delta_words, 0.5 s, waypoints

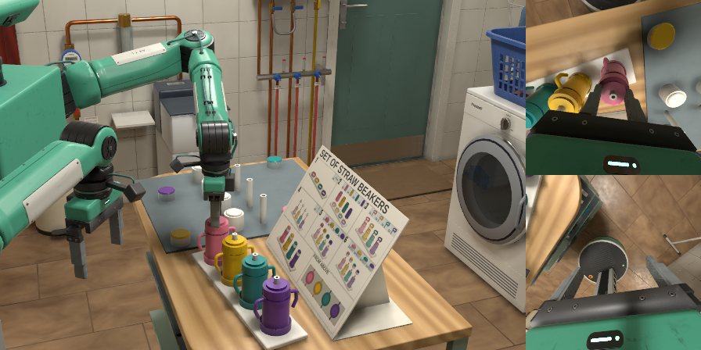R -279 604 988, 0 100 0, -30 0 -95, 110. L -101 742 1387, 0 100 0, 2 0 100, 40. Base. Camera 873, 1 41 91, 100 -2 0

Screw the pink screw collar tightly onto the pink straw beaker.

R right 1 tipaway 0 L down 15 away 1 cw 65 close 10 B500500500
